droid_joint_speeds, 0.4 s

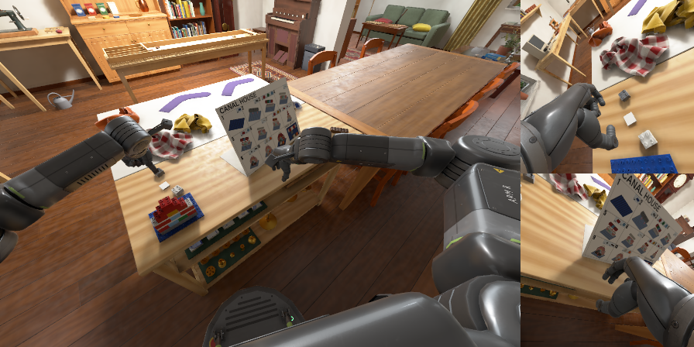R joints 84 56 -89 121 -131 68 -117, 468 -184 134, 0 0 -100, 99 17 0, 42, tips 15 18 124, 24 75 126, 6 75 125, -10 40 66, -21 39 60. L joints 77 39 -75 88 41 -90 83, 597 257 129, -1 -1 -100, -80 -61 1, 26, tips 16 -18 108, 16 -74 107, 6 -43 74, -10 -40 65, -21 -40 59. Torso joints 279. Base. Head -13 46. Camera 96 -19 586, 64 -16 -75, -23 -97 1

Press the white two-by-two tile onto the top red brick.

[0.00, 0.00, 0.00, 0.00, 0.00, 0.00, 0.00, 0.56, 0.000, 0.000, 0.000, 0.000, 0.000, 0.000, 0.000, 0.000, 0.000, 0.000, 0.000, 0.000, 0.000, 0.000, 0.000, -0.25, -0.12, -0.12, -0.31, -0.21, 0.35, 0.11, 0.71, 0.000, 0.004, -0.001, -0.001, -0.006, 0.001, 0.000, 0.000, 0.000, -0.002, 0.000, 0.001, 0.002, 0.003, 0.004, -0.001, 0.000, 0.000, 0.000, 0.00, 0.00]
